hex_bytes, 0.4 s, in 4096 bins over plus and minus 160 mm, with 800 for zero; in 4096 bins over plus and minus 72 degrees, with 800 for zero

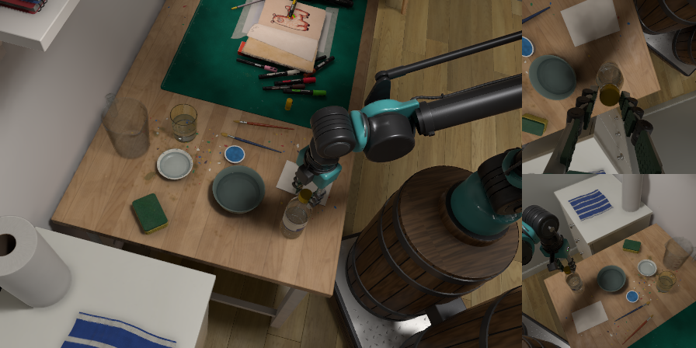R 207 914 469, 0 100 1, 63 0 -78, 37. Camera 1873, 10 87 49, 99 -11 0

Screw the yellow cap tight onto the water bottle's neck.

8017F87057FD7F4644AED
